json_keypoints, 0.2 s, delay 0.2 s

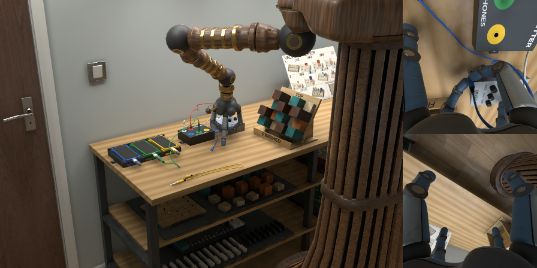R 411 -497 283, 0 0 -100, 0 100 0, 195, tips 0 -110 179, 109 0 179, 0 109 179, -109 0 179. L 629 244 33, 12 -8 -99, 52 85 0, 6, tips 0 12 162, 137 0 165, 1 -13 162, -137 0 165. Base. Camera -1331 1166 938, 85 -34 -39, -38 -93 -1
{"right": {"points": [411.3, -496.6, 403.0, 411.1, -604.3, 282.9, 411.1, -388.9, 283.0], "thumb": [0.0, -109.6, 178.9], "index": [109.5, 0.0, 179.0], "middle": [0.0, 109.4, 179.0], "ring": [-109.4, 0.0, 179.0]}, "left": {"points": [613.6, 254.0, 151.3, 635.5, 255.7, 32.6, 621.7, 233.2, 32.6], "thumb": [0.0, 12.5, 162.1], "index": [136.9, 0.0, 164.9], "middle": [1.2, -13.4, 162.3], "ring": [-136.7, -0.1, 165.4]}, "base": [0.0, 0.0, 0.000]}

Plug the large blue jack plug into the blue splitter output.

{"right": {"points": [411.8, -496.7, 402.8, 411.5, -604.4, 282.8, 411.5, -389.0, 282.8], "index": [109.4, 0.0, 179.0]}, "left": {"points": [611.2, 255.6, 157.8, 631.4, 254.5, 39.1, 620.9, 237.5, 39.1], "thumb": [0.0, 3.0, 155.1], "index": [127.6, 0.0, 170.8], "middle": [-1.0, 2.8, 149.6], "ring": [-130.4, -0.1, 169.1]}, "base": [0.2, -0.1, -0.001]}
